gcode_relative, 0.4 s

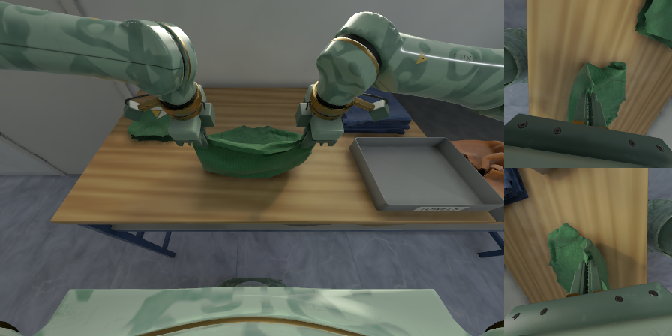R 451 -133 168, 23 1 -97, -97 0 -23, 4. L 452 119 167, 24 -1 -97, 97 0 24, 4. Base. Head 0 55. Camera 159 0 471, 57 0 -82, 0 -100 0

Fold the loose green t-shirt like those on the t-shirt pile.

T1 G91 G1 X-32.0 Y0.0 Z-36.7 A0.0 B3.6 C-0.1 S1.8
T2 G91 G1 X-31.7 Y-0.1 Z-35.8 A0.0 B3.9 C0.0 S2.7
